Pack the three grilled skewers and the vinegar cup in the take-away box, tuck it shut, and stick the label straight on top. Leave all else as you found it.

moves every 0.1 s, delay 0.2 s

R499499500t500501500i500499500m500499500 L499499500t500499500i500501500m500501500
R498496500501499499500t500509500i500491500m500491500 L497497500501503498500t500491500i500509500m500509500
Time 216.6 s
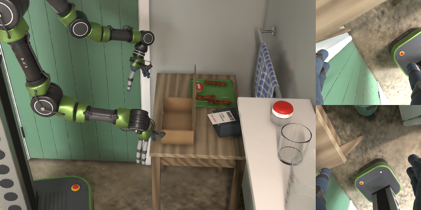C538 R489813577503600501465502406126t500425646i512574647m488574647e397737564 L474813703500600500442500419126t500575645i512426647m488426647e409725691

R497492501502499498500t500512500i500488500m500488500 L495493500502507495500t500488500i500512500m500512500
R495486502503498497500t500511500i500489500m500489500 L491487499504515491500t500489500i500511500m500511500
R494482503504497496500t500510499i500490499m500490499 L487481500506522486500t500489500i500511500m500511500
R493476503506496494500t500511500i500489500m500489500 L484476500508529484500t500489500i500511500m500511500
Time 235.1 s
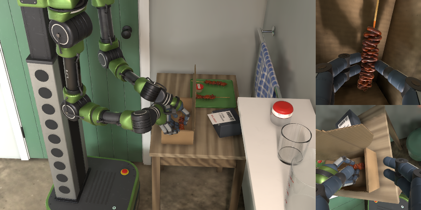C538 R518791595559572536496547412049t500466646i512533647m488533647e413776606 L527827634534594498594466500021t500519644i512481646m488480646e441776705

L504503500
hold
hold
hold
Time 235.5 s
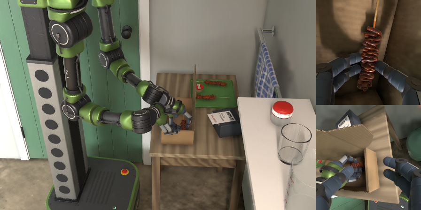C538 R518791595559572536496547412049t500466646i512533647m488533647e413776606 L530831634534594498594466500021t500519644i512481646m488480646e442776703

Li500502500
Lt500499500i500501500m500501500
Lt500501500i500499500m500499500
Lt500502500i500498500m500498500
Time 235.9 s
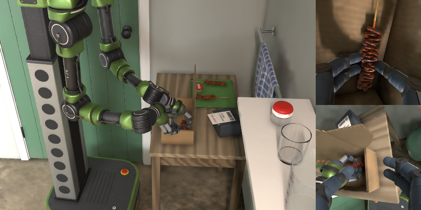C538 R518791595559572536496547412049t500466646i512533647m488533647e413776606 L530831634534594498594466500022t500519644i512481646m488480646e442776703

Lt500503500i500497500m500497500
Li500497500
Lt500502500
hold
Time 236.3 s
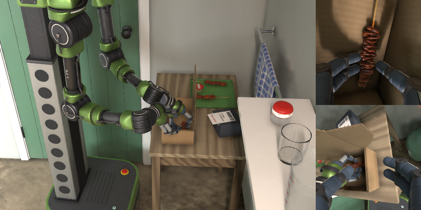C538 R518791595559572536496547412049t500466646i512533647m488533647e413776606 L530831634534594498594466500026t500521645i512479646m488478646e442776703

L499498501t500501500
L496490501t500501500
L492479502
L488465508t500501500
L486456517t500501500i500499500m500499500
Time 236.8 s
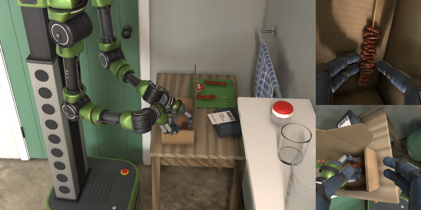C538 R518791595559572536496547412049t500466646i512533647m488533647e414776606 L529828634534594498594466500029t500523645i512477646m488477646e442776704

L487455533501501501500t500502501
L491458548501500501500
L495465560501497502500i500499500m500499500
L498471565500493501500
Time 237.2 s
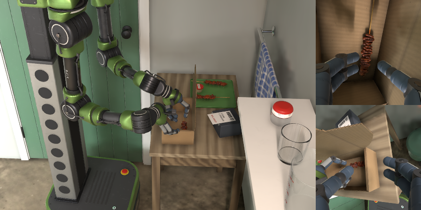C538 R518791595559572536496547412049t500466646i512533647m488533647e414776606 L526815643534594498594466500032t500525645i512476646m488476646e437776711

L499480562498487501500
L499489556497481500500
L500495550496477499500
L500498547496476499500
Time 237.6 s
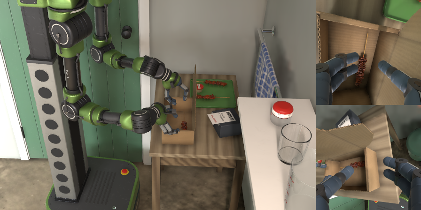C538 R518791595559572536496547412049t500466646i512533647m488533647e414776606 L525807660533595500594468508033t500525646i512476646m488476646e430776717

L500499546495475499500
L500500546495475499500
L500500546495475499500
L501500545496475499500
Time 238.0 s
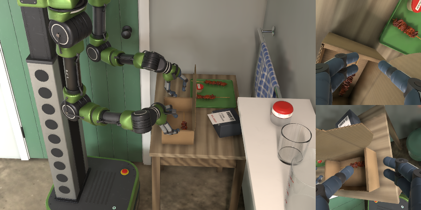C538 R518791595559572536496547412049t500466646i512533647m488533647e414776605 L526807676533594503588468535033t500525646i512476646m488476646e425775720

L500499545496475500500
L501499545496475500500
L501499545495475500500
L503500544495475499500
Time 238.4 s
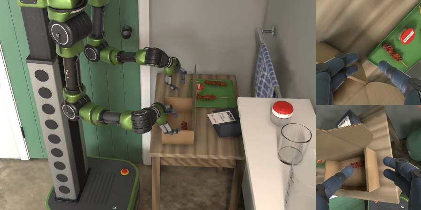C538 R518791595559572536496547412049t500466646i512533647m488533647e414776605 L526807691532595507575471560033t500525646i512476646m488476646e422775719

L511501539495475500500
L521504532494476501500
L537506521493476502500
L550509511492477503500
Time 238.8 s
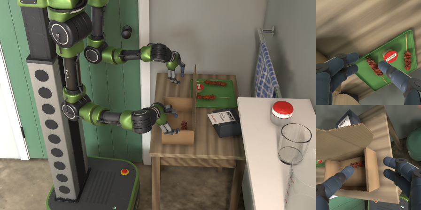C538 R518791595559572536496547412049t500466646i512533647m488533647e414776605 L530807706529595510552476582033t500525646i512476646m488476646e425776715

L560510502491477504500
L562511495491478505500
L554511490490478506500
L543512487490479507500
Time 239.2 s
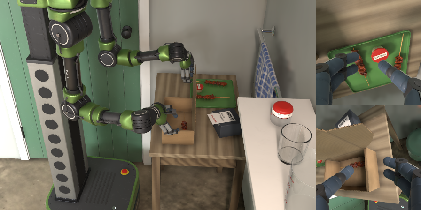C538 R518791595559572536496547412049t500466646i512533647m488533647e414776605 L547811707522597507530486594033t500525646i512476646m488476646e447776708

L530512485490479508500
L520511485491480508500
L513509486492483507500
L508507489494486506500
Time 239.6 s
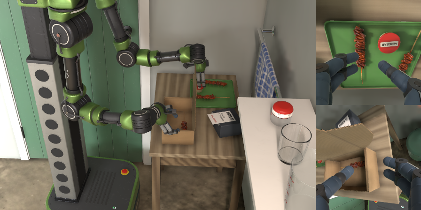C538 R518791595559572536496547412049t500466646i512533647m488533647e413776606 L559815703513599500507499600033t500525646i512476646m488476646e467771704

L504504493
L501502497498496502500
hold
hold
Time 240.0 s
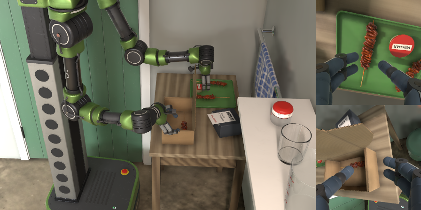C538 R518791595559572536496547412049t500466646i512533647m488533647e413776606 L561817700508600497495504600033t500525646i512476646m488476646e473769702

L499499500
hold
L500504500500500501500t500503500i500497500m500497500
L501514500500499503500
L503524500500499505500m500498500
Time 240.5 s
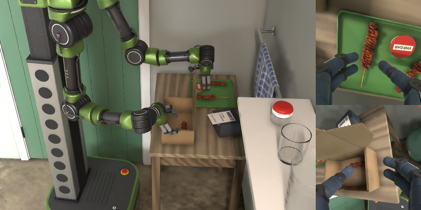C538 R518791595559572536496547412049t500466646i512533647m488533647e413776606 L561818700507600496495504600033t500526646i512476646m488475646e474769702

L504532500500499506500
L503532500
L501529500
L500521500500500501500
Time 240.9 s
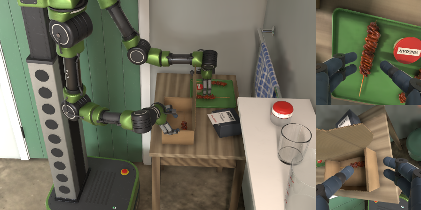C538 R518791595559572536496547412049t500466646i512533647m488533647e413776606 L562827699501600496494504600039t500528646i512473646m488473646e478767702

L499512500
hold
hold
hold
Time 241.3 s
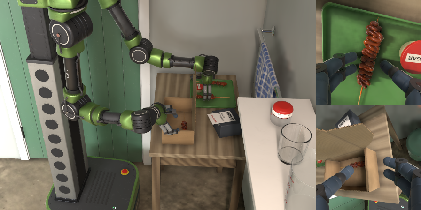C538 R518791595559572536496547412049t500466646i512533647m488533647e413776606 L562832699500600496494504600039t500528646i512473646m488473646e479766701

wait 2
Lt500496500i500504500m500504500
Lt500488500i500512500m500512500
Lt500488500
Lt500498500i500501500m500501500
Lt500497498i500502499m500503499
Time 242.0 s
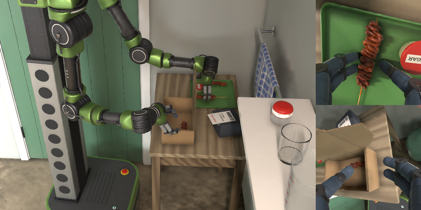C538 R518791595559572536496547412049t500466646i512533647m488533647e413776606 L562832699500600497494503600031t500524646i512476647m488477647e479766701

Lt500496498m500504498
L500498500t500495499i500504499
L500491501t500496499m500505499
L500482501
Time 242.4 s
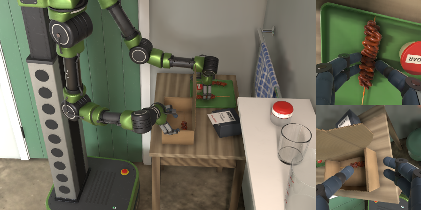C538 R518791595559572536496547412049t500466646i512533647m488533647e413776606 L562833699500600496494504600022t500519645i512481646m488481646e479766701

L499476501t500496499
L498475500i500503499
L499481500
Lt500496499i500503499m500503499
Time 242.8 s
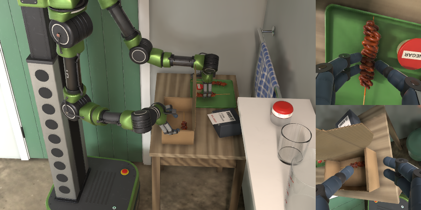C538 R518791595559572536496547412049t500466646i512533647m488533647e413776606 L563827700500600496494504600020t500519645i512482646m488482646e479766702

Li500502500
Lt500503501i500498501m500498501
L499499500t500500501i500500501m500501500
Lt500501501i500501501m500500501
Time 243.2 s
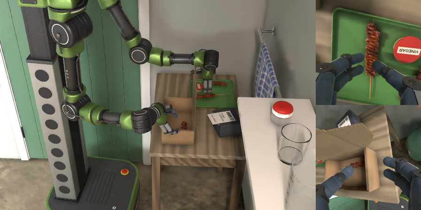C538 R518791595559572536496547412049t500466646i512533647m488533647e413776606 L563824700500600496494504600012t500514644i512485645m488486645e479766702

Lt500499500i500501500
L499500501t500499500m500501500
L500502502501498500500t500503500i500497500m500497500
L501504503501497500500t500509500i500492500m500491500
L501505503502496500500t500512501i500490501m500489501
L501505503502495500500
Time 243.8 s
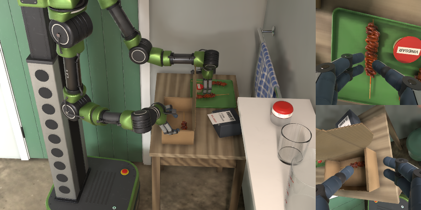C538 R518791595559572536496547412049t500466646i512533647m488533647e413776606 L563824700500600497493503600015t500516645i512484646m488485646e479766702

L501506503502495500500i500495500m500495500
L501507503502495500500t500502500
L501511503
L500514502
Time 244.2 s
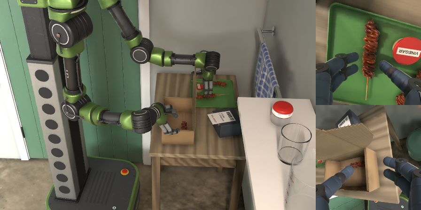C538 R518791595559572536496547412049t500466646i512533647m488533647e413776606 L563826701500600499488501599034t500526646i512475647m488475647e480765701

L499515501
L499513500
L499508500
hold
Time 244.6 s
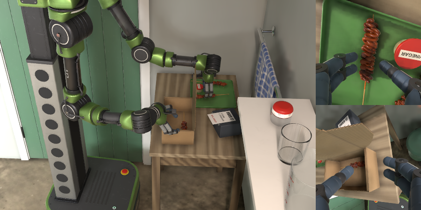C538 R518791595559572536496547412049t500466646i512533647m488533647e413776606 L563830701500600500485500599036t500527646i512474646m488474646e482765701

L499501500
hold
hold
Lt500498500i500501500m500501500
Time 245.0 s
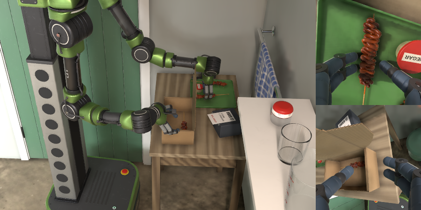C538 R518791595559572536496547412049t500466646i512533647m488533647e413776606 L564832701500600500485500599036t500527646i512474646m488474646e482765701

Lt500490500i500510500m500510500
Lt500488500i500512500m500512500
Lt500498500i500501500m500502500
Lt500495498i500503499m500503499
Lm500503498
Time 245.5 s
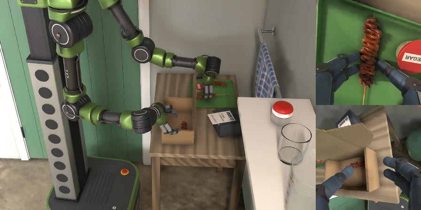C538 R518791595559572536496547412049t500466646i512533647m488533647e413776606 L564832701500600500485500599023t500520646i512481647m488480647e482765701

Lt500494498i500505499m500505499
Lm500505499
hold
hold
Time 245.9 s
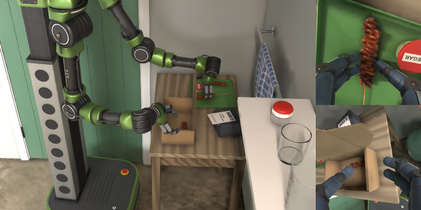C538 R518791595559572536496547412049t500466646i512533647m488533647e413776606 L564832701500600500485500599021t500519645i512481646m488481646e482765701

L499491500
L499482500
L499475500
L499474500
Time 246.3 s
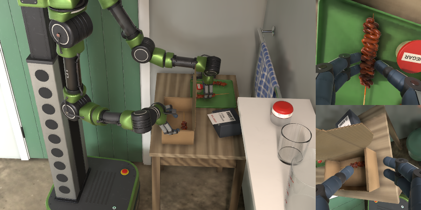C538 R518791595559572536496547412049t500466646i512533647m488533647e413776606 L564831701500600500485500599021t500519645i512481647m488481647e482765701

L499481500
hold
hold
hold
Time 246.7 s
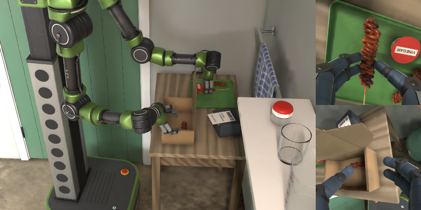C538 R518791595559572536496547412049t500466646i512533647m488533647e413776606 L563824701500600500485500599021t500519645i512481647m488481647e481765701

hold
L494496506501503498500
L489493513501506497500
L480489524502512494500
L473485532503517492500
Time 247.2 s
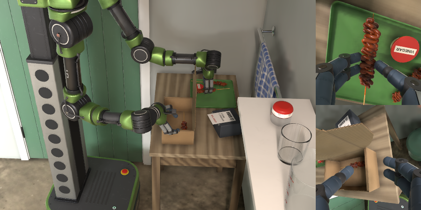C538 R518791595559572536496547412049t500466646i512533647m488533647e413776606 L563823702501600500487500599021t500519645i512481647m488481647e479766702

L467484536504520491500
L464483534505522491500
L462484531506522492500
L461486526507523494500
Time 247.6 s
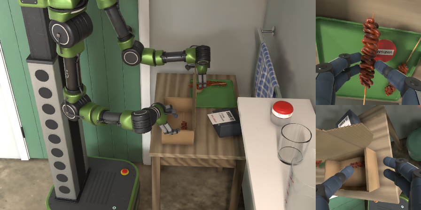C538 R518791595559572536496547412049t500466646i512533647m488533647e413776606 L555819712510600502505497600021t500519645i512481647m488481647e461773707

L461487523508523495500
L461488521509523496500
L460489520509523496500
L460489519509522496500
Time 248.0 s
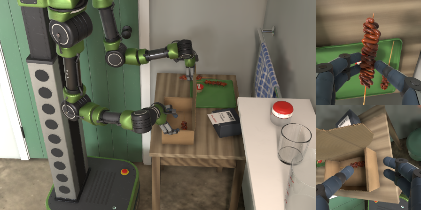C538 R518791595559572536496547412049t500466646i512533647m488533647e413776606 L543814720518598506530489595021t500519645i512481647m488481647e441776710

L460489518509522496500
L462489514509523496500
L465490502508523497500
L469490486508523498500
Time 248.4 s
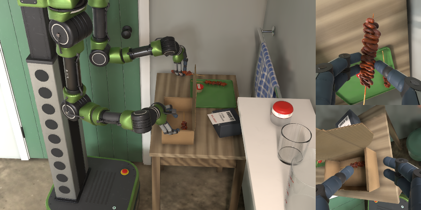C538 R518791595559572536496547412049t500466646i512533647m488533647e414776606 L532811726523597510550480584021t500519645i512481647m488481647e426776711

L475490465508523499500
L480490448508523500500
L484490437508523501500
L486490433507522501500
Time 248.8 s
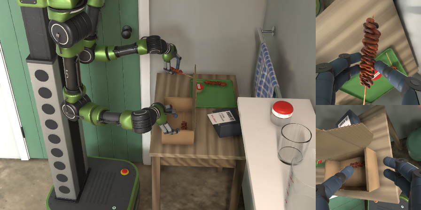C538 R518791595559572536496547412049t500466646i512533647m488533647e414776605 L522808724529595512569471567021t500519645i512481647m488481647e409772713

L488492431506522501500
L492493429504521501500
L497495428503521501500
L502497428501521502500
